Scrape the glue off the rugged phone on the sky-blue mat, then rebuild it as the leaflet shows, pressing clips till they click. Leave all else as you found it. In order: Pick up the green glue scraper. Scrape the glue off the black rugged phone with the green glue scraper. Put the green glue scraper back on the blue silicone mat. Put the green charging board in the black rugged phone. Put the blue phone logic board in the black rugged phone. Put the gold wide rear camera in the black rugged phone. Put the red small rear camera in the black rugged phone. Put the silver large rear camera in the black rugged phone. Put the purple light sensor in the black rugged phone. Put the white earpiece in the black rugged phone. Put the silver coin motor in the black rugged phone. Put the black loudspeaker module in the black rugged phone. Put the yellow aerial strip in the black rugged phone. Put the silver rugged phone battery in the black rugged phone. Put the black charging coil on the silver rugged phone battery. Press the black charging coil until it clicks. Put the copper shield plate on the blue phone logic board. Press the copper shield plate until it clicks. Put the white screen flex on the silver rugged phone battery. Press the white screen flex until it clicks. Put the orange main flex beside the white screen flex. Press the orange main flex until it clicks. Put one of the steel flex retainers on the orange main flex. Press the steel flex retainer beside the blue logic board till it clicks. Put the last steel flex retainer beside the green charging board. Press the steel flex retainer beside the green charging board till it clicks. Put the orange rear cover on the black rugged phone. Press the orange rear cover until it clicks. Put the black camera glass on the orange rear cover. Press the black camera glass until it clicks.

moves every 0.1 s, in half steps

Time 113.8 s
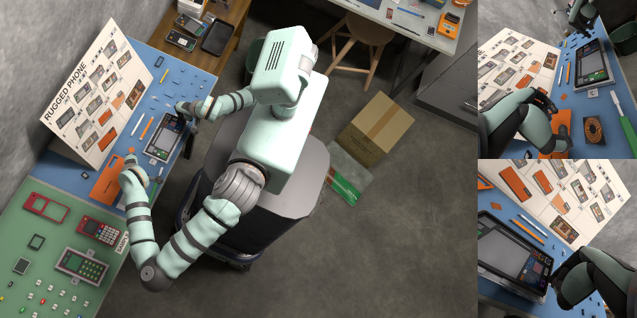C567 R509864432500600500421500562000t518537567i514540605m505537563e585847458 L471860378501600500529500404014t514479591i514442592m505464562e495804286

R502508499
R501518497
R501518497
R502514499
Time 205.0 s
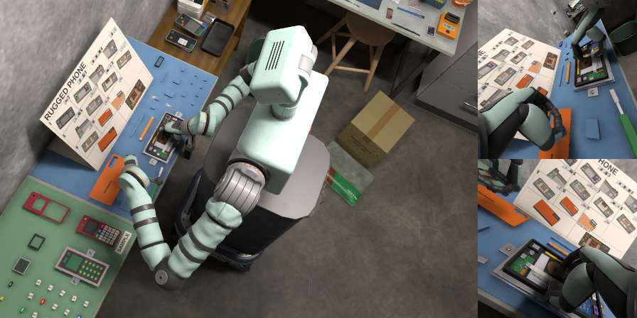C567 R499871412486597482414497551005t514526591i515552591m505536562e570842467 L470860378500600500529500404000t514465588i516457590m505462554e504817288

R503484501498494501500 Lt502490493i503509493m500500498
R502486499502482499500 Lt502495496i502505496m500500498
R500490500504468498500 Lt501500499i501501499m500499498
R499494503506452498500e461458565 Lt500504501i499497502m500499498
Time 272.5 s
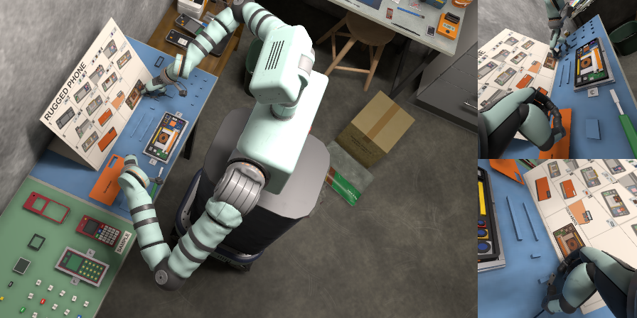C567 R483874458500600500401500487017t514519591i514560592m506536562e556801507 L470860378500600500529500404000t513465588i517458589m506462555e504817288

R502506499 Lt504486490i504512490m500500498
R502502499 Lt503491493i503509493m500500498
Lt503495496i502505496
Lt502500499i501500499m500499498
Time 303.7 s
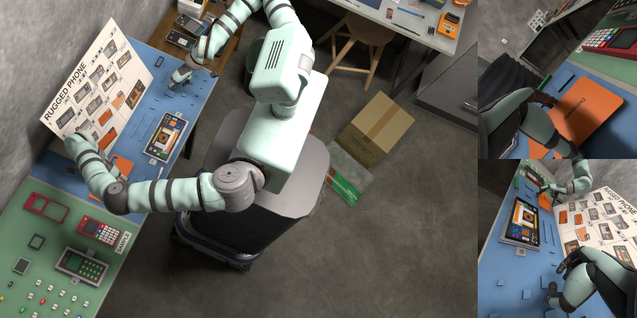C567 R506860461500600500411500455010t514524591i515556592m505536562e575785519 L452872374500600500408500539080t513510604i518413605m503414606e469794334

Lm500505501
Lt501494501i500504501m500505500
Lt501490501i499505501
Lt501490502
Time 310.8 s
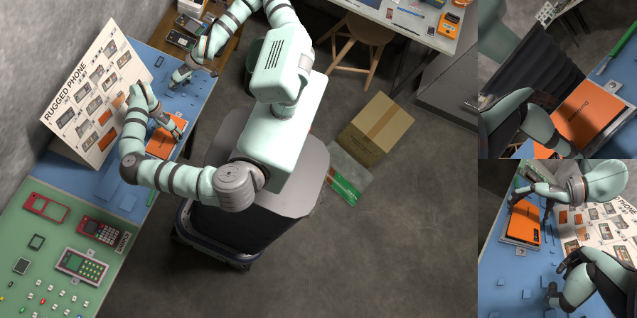C567 R506860461500600500411500455010t514524591i515556592m505536562e575785519 L496866416500600500408500540080t513510603i518411604m503411605e476804358

Lt500487501i500512501m500508500
Lt500485501i500514501m500512500
Lt499488500i500512500m500512500
Lt499494500i500505500m500512500
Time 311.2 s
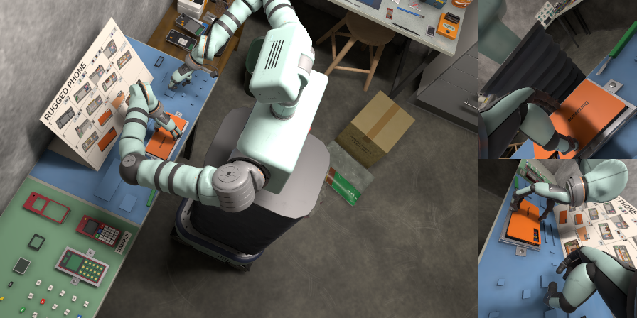C567 R506860461500600500411500455010t514524591i515556592m505536562e575785519 L496866416500600500408500540056t513494605i518428605m503424605e476804358

Lt500494500i500504500m500505500
Lt500496500i500504500m500505500
Lt500493500i500504500m500502500
Lt501479497i500513499m500507499
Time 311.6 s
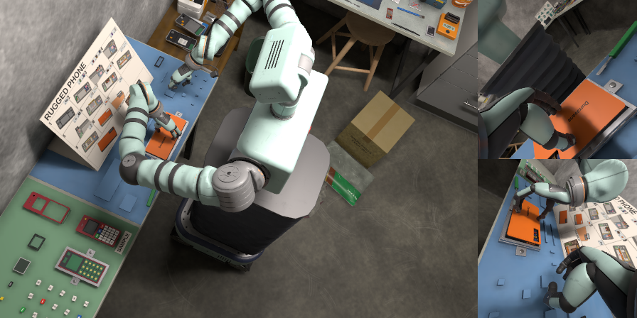C567 R506860461500600500411500455010t514524591i515556592m505536562e575785519 L496866416500600500408500540044t513487605i518432605m503430605e476804358

Lt500495500i500504500m500502500
Lt500506500i500497500
Li500494500
hold
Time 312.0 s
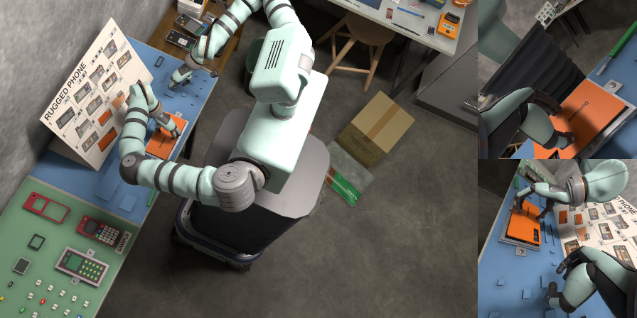C567 R506860461500600500411500455010t514524591i515556592m505536562e575785519 L496866416500600500408500540043t513488604i518433605m503432605e476804358

L501500497
L502502499
L502502499
L501504497
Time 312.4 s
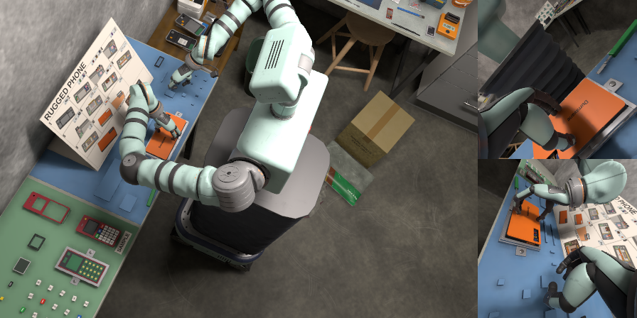C567 R506860461500600500411500455010t514524591i515556592m505536562e575785519 L496866416500600500408500540045t513489604i518432605m503432605e477804359

L501506497
L501508497
L501512497
L501518497
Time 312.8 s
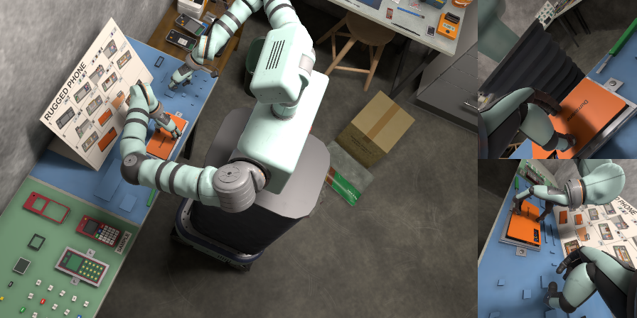C567 R506860461500600500411500455010t514524591i515556592m505536562e574785519 L496867416500600500408500539045t513490604i518433605m503433605e477804359

L499522498
L499524498i500499501m500498501
Lt500499501
Li500498501
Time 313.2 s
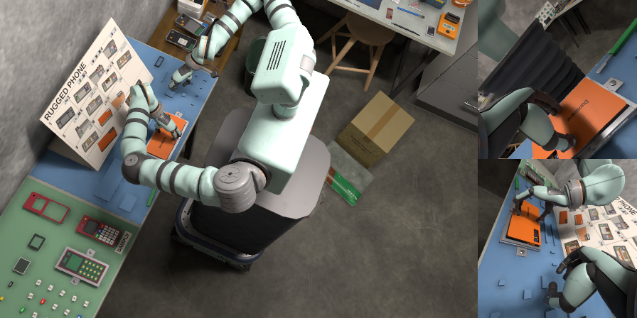C567 R506860461500600500411500455010t514524591i515556592m505536562e574785519 L496867416500600499408500540045t513490604i518433605m504433605e477804360

L498514496t499498501
L498506496
L499498498502498499500m500498501
R501496497 L501490497
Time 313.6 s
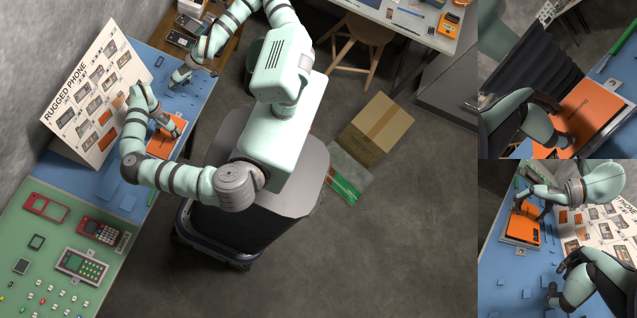C567 R506860462500600500411500455010t514524591i515556592m505536562e574785519 L496867416500600500408500539045t513488605i518431606m504431606e477804359

hold
Lt500501500i500501500m500501500
L503496497t500501499
hold
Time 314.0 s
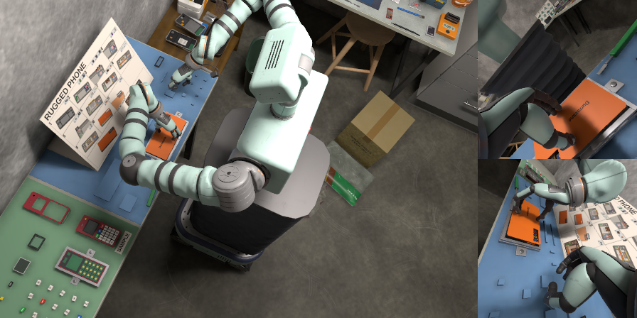C567 R506860461500600500411500455010t514524591i515556592m505536562e575785519 L496866416500600500408500539045t512489605i518432606m504431606e476804358

R500498500t500498500i500503500 L501496497
R496498506500506500500 L499490498
R490498517500514500500t500498500i500502500 L499480498500498500500
R481496537500526500500 L499472494500488500500
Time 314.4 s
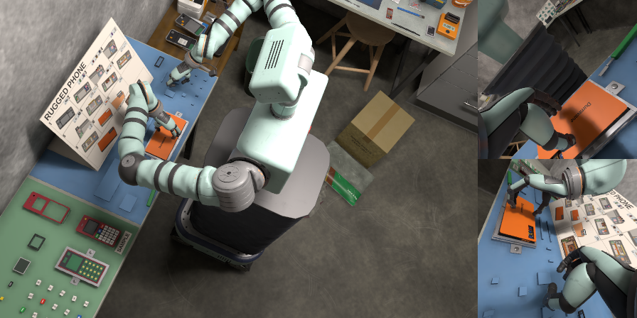C567 R504860465500600500408500462013t514522591i515558592m505536562e575785519 L496863416500600500407500537045t512489604i518432606m504431606e476803358

R471498554500536500500i500499500 L497470488500474500500
R461504567500548500500 L492478482500456500500
R457510577502558499500e496516495 L485490476500442500500
R456520580502562499500 L480496469500434500500e514542417
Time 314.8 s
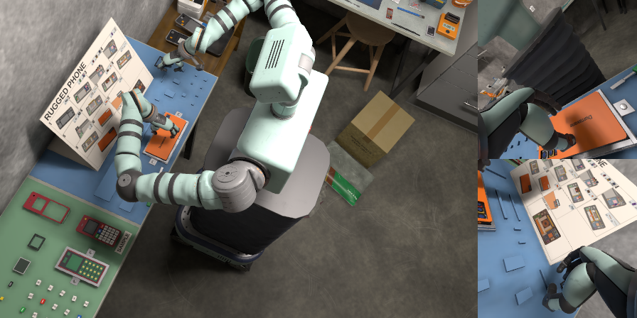C567 R496862481500600499400500499013t514522591i515557592m505536562e576787518 L493860412500600500400500502045t512489604i518432606m504431606e475806347

R457528577503560501500 L478498464500432500500
R463532571503552501500 L475500456502430499500
R469528559501542502500 L470498450502430499500
R478522540501530502500 L466498441499430498500
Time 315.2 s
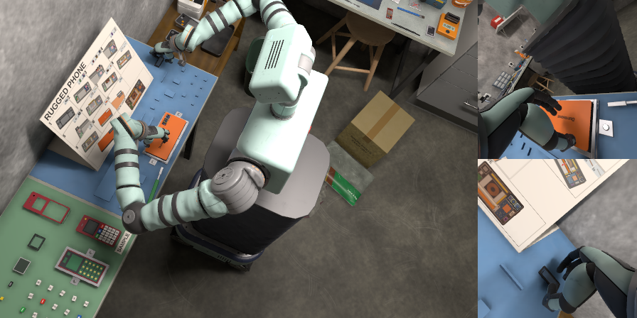C567 R488869495500600499406501534013t514522591i515557592m505536562e573794516 L487860403500600500413500451045t512489604i518432606m504431606e480815326

R488512523503518501500 L462498438499430498500
R495504509 L462498438500432500500
L462498438500432500500e556520423
L465500443500430500500
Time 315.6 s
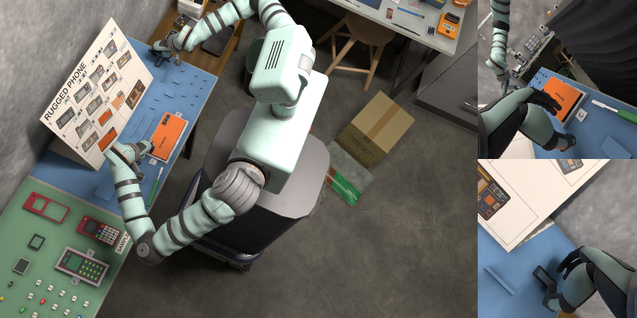C567 R487870497500600500408500539013t514522591i515557592m505536562e572796515 L478860389500600500450501413045t512489604i518432606m504431606e491819306

L470500450498430501500
L475498458498430501500
L479498466500432500500
L484498472500434500500
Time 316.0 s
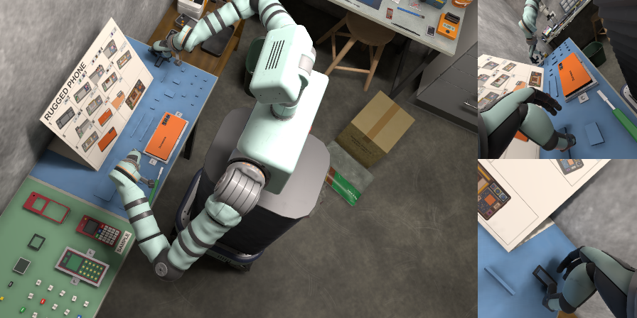C567 R487870497500600500408500539013t514522591i515557592m505536562e572796515 L472860381501600500500500400045t512489604i518432606m504431606e503823295

L489498479501440502500
L494498487501458502500
L497498493500474500500
hold
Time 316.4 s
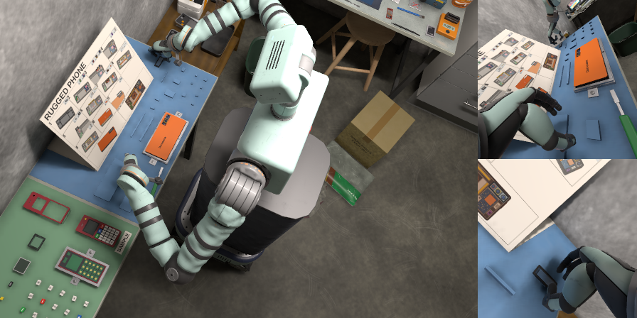C567 R487870497500600500408500539013t514522591i515557592m505536562e572796515 L470860378500600501529500404045t512489604i518432606m504431606e511826293

hold
hold
R502496499
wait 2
R501496497
hold
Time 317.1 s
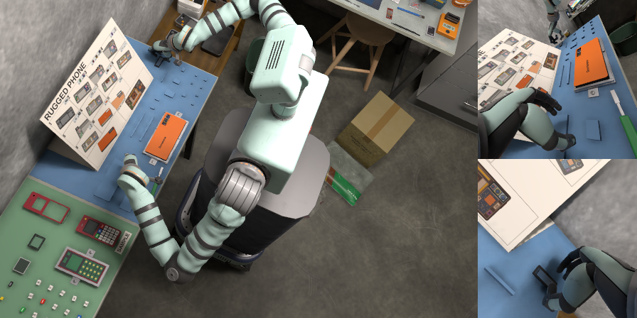C567 R487870497500600500408500539013t514522591i515557592m505536562e571796515 L470860378500600500529500404045t512489604i518432606m504431606e511827293

hold
L501498497500498500500
R501498497
R500502496 L502496499
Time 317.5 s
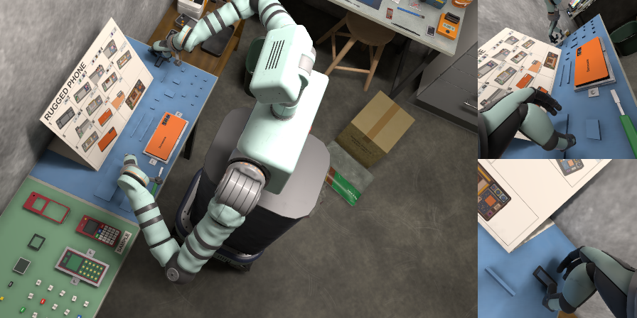C567 R487870497500600500408500539013t514522591i515557592m505536562e571796515 L470860378500600500529500404045t512489604i518432606m504431606e512827293

R499506494
R499510492
R499512494
R501512497
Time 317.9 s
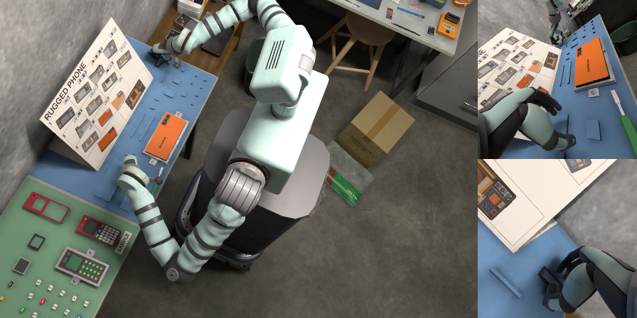C567 R486872496500600500408500539013t514522591i515557592m505536562e570798514 L470860378500600500529500404045t512489604i518432606m504431606e512827293

R502508499
R502504499
hold
hold
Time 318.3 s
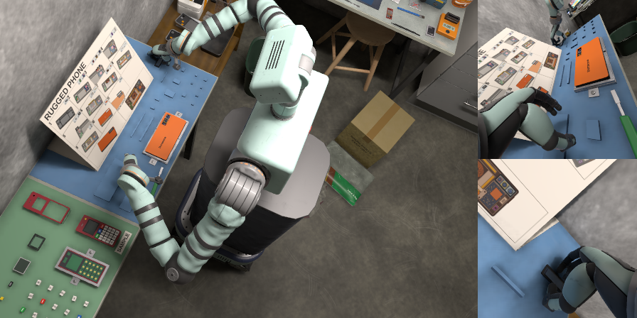C567 R486874496500600500408500539013t514522591i515557592m505536562e570799513 L470860378500600500529500404045t512489604i518432606m504431606e512827293

hold
Rt500505500i500495500
hold
Rt501504500i501495500
Rt501499500i501495500
Rt500499499i500498499
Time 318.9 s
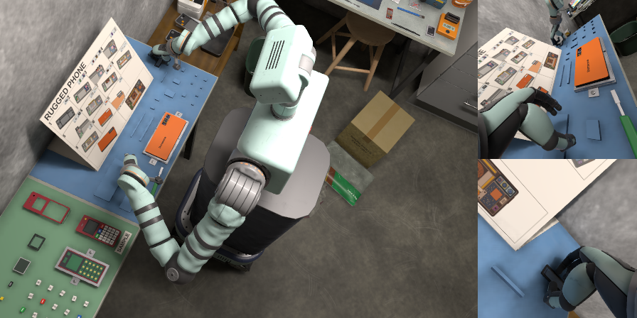C567 R486874496500600500408500539008t514525591i515553592m505536562e570799513 L470860378500600500529500404045t512489604i518432606m504431606e512827293

Rt500500498i500498498m501500498
R504494498
R504484498t500502499i500497499m500500497
R504472489
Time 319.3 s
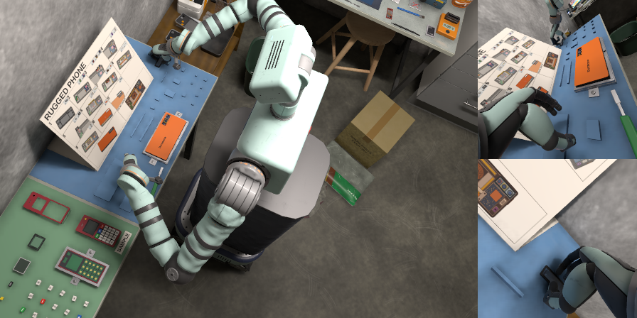C567 R486873496500600500408500539007t514525589i515551591m505536560e571798514 L470860378500600500529500404045t512489604i518432606m504431606e512827293

R506460473i500498500m500500498
R509462450t500501501i500499501m500500503e490490502
R511472425t500504501i500496501
R513484405
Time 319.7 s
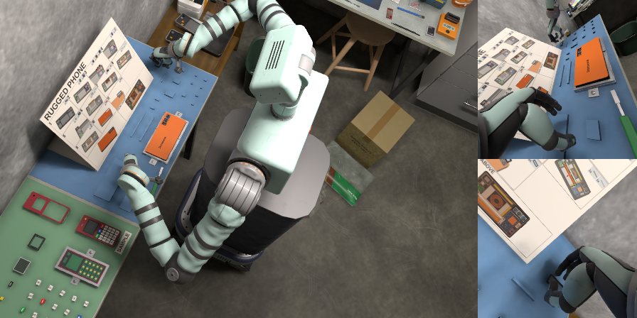C567 R487867488500600500408500539004t515526590i515550592m505536560e569797514 L470860378500600500529500404045t512489604i518432606m504431606e511827293

R517492399t500504500i501495500
R513496434t500504500i501495499
hold
Rt500503500
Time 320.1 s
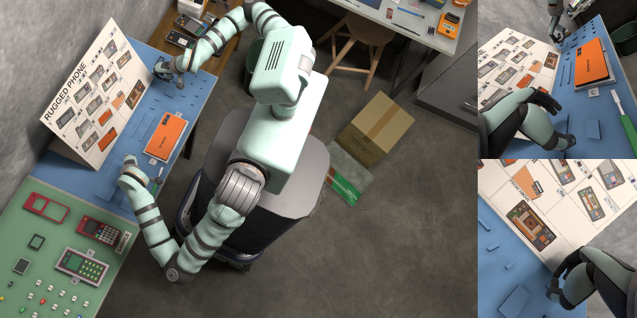C567 R490866471500600500408500539000t515531590i516544592m505536562e566803510 L470860378500600500529500404045t512489604i518432606m504431606e511827293

R503498501t500501500i499503500
Rt500494500i498510500
Rt500489501i498513500
hold
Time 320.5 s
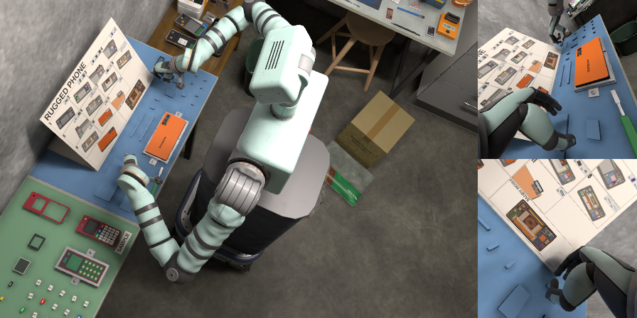C567 R490866471500600500408500539004t515527591i515552591m505536562e566803510 L470860378500600500529500404045t512489604i518432606m504431606e511827293

Rt499494500
Rt500498499
Ri500501500
hold
hold
